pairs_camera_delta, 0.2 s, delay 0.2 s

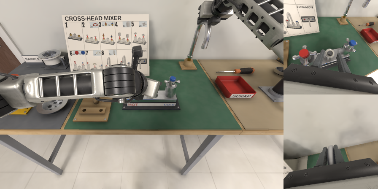R 280 -334 558, 1 -18 98, 100 1 -1, 22. L 30 -34 447, 36 -4 93, 89 32 -33, 40. Base. Head -1 44. Camera 397, 0 -72 -69

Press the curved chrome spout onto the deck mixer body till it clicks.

R: position x=-32 y=+0 z=-54 rotation rx=+0.2 ry=+0.2 rz=-0.1 grip=-10 | L: position x=-53 y=+21 z=-56 rotation rx=+1.0 ry=+6.4 rz=+5.4 | base forward=+0 left=+0 turn_left=+0.0
